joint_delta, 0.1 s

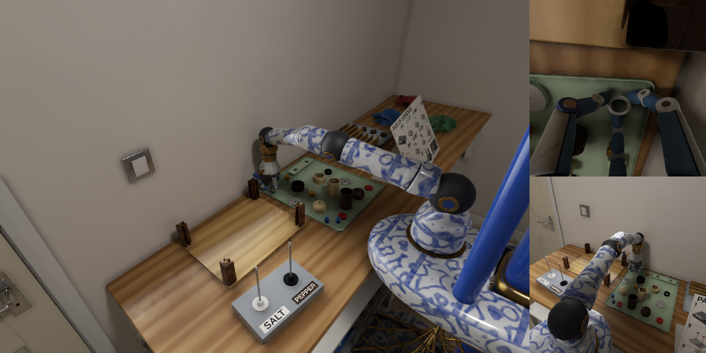R joints -11 75 -28 38 28 72 19, 707 28 18, 0 0 -100, 90 -44 0, 28, tips 0 -20 146, 20 12 146, -20 11 146. Torso joints 574. Base. Camera -47 794 812, 59 -58 -56, -72 -69 -6

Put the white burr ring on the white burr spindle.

R500501500499500501500485t500512494i484490493m516491492 B500500500
